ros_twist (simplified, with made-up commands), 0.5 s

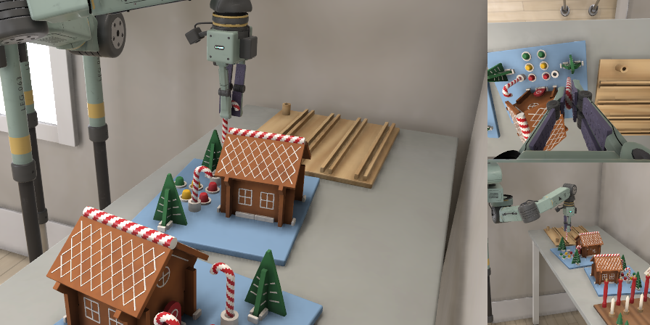R 610 -121 153, 0 0 -100, 2 100 0, 9. Base. Camera 1005 -1017 474, -34 85 -40, 92 39 3

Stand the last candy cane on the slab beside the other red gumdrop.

twist: {linear: {x: 0.001, y: -0.072, z: -0.082}, angular: {x: 0.00, y: 0.00, z: 0.19}}
gripper: {position: 0.008}
cmd_vel: {linear: {x: 0.000, y: 0.000}, angular: {z: 0.000}}
